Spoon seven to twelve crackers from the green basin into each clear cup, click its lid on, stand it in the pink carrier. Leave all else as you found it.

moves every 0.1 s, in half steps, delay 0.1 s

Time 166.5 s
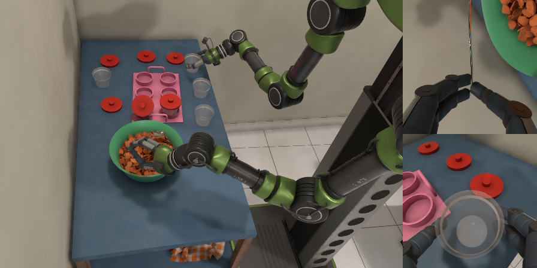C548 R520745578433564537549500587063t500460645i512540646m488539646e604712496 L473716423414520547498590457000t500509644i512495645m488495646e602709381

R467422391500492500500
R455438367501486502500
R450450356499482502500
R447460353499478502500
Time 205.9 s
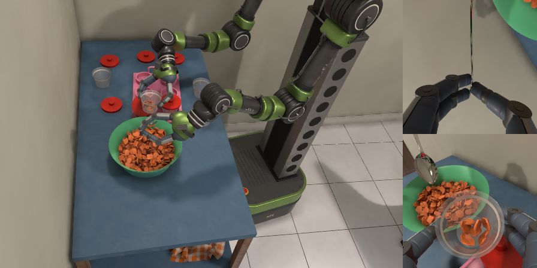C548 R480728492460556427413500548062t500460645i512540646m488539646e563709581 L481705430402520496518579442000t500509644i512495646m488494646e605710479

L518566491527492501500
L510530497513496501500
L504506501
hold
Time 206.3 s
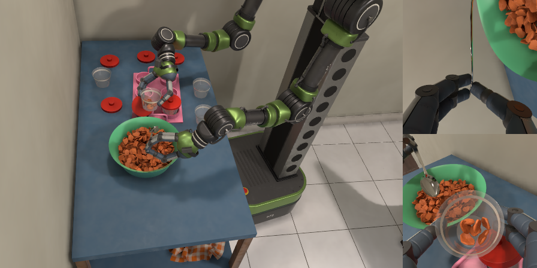C548 R480728494460556427413500548062t500460645i512540646m488539646e563709582 L485720427402519495519590461000t500509644i512495646m488494646e609711480

hold
hold
hold
hold
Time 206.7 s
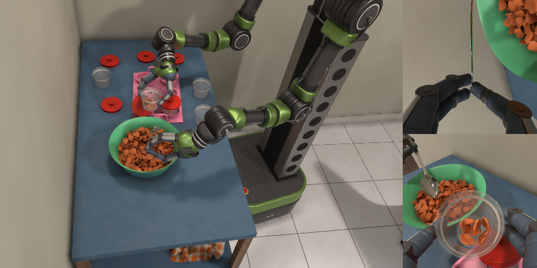C548 R480728494460556427413500548062t500460645i512540646m488539646e563709582 L485720427402519495520590462000t500509644i512495646m488494646e609711480

hold
R501496504500502500500
R493484520500506500500
R482470542502512499500
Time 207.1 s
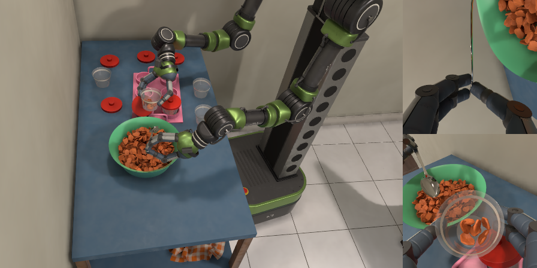C548 R480728494460556428413500549062t500460645i512540646m488539646e563709582 L485720427402519495520590461000t500509644i512495646m488494646e609711480

R467454573505524497500
R456448600509534494500
R448456627508544492500
R443468645508550492500
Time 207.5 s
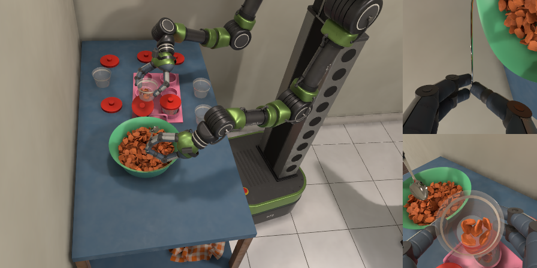C548 R475722504453559434419500558062t500460645i512540646m488539646e564710584 L485720427402519495520590461000t500509644i512495646m488494646e609711480

R443486655506554492500
R442500660505556495500
R447512661503556497500
R447520661503556497500
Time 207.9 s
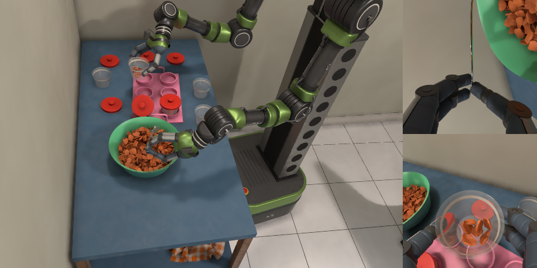C548 R464718529439563453439501579062t500460645i512540646m488539646e567711589 L485720427402519495520590461000t500509644i512495646m488494646e609711480

R449524660502556499500
R449528660502556499500
R451532660502556499500
R453532659502556501500
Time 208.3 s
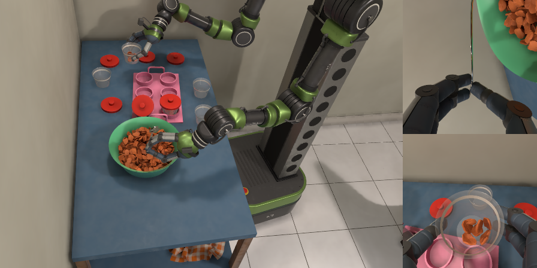C548 R455722557428565475468501595062t500460645i512540646m488539646e571712593 L485720427402519495520590461000t500509644i512495646m488494646e609711480

R454536659501554502500
R456538658501554502500
R456546658501552502500
R459552653502552501500
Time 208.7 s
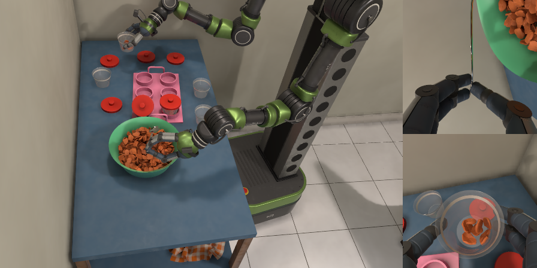C548 R446728584424565498499501600062t500460645i512540646m488539646e572712596 L485720427402519495520590461000t500509644i512495646m488494646e609711480

R464568640502548501500
R471582617502542499500
R481592579500528500500
R492590541
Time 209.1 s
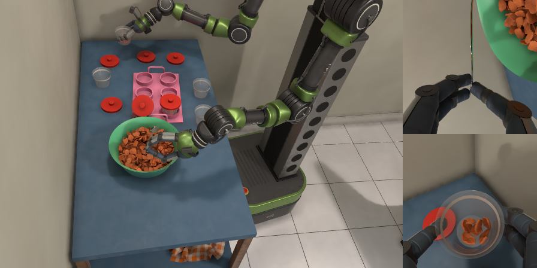C548 R439739608426564520526500596062t500460645i512540646m488539646e569711598 L485720427402519495520590461000t500509644i512495646m488494646e609711480

R500574515500506500500
R502554501t500507500i500494500m500494500
R502530499t500502500i500498500m500498500
Rt500499500i500501500m500501500
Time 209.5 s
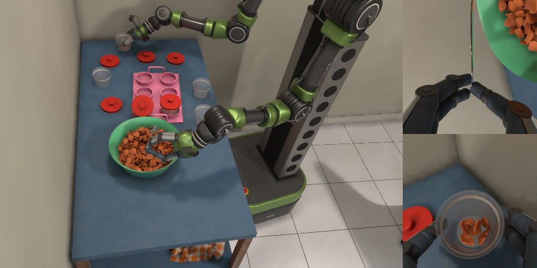C548 R438752614428565525533501594062t500460645i512540646m488539646e568711599 L485720427402519495520590461000t500509644i512495646m488494646e609711480

Rt500498500i500502500m500502500
Rt500497500i500504500m500504500
Rt500496500i500505500m500505500
Rt500488500i500511500m500512500
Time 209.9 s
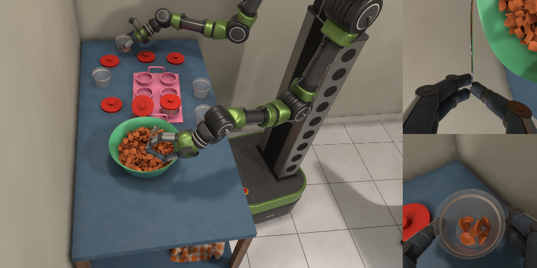C548 R438754614428565525533500594067t500458646i512542647m488541647e568711599 L485720427402519495520590461000t500509644i512495646m488494646e609711480

Rt500487500i500511500m500513500
hold
hold
R502498499
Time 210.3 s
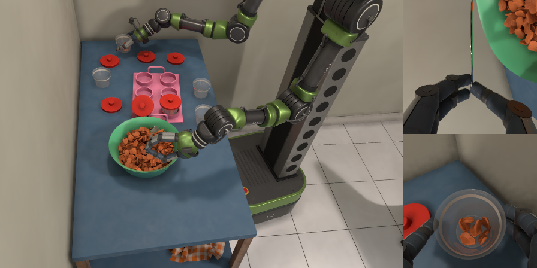C548 R438754614428565525533500594090t500445646i512553647m488553647e568711599 L485720427402519495520590461000t500509644i512495646m488494646e609711480

hold
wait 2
R510476497
R517450494
R529420491
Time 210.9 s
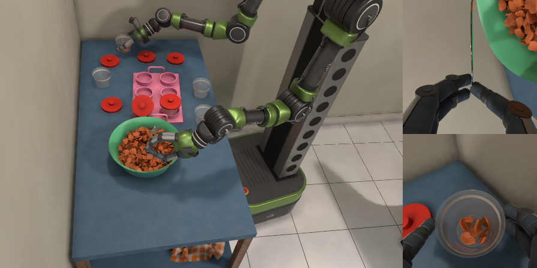C548 R438752614428565525533500595094t500444646i512555647m488555647e568711599 L485720427402519495520590461000t500509644i512495646m488494646e609711480

R542406487497502497500t500504500i500496500m500496500
R574420483485506483500t500512500i500488500m500488500
R606446479473512466500i500488500
R635482477463516452500t500512500i500488500m500488500
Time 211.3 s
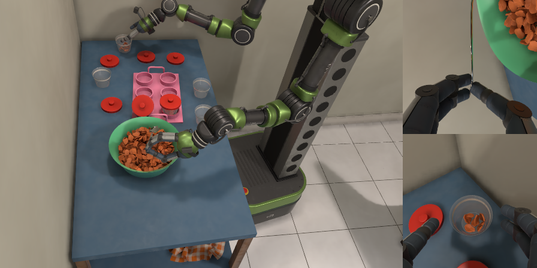C548 R447739611431569523534503594081t500450646i512548647m488548647e574712597 L485720427402519495520590461000t500509644i512495646m488494646e609711480

R651502475460520442500t500512500i500488500m500488500
R658518473461524438500t500512500i500488500m500488500
R658522473464528435500t500512500i500488500m500488500
R649524476471528435500t500503500i500498500m500498500
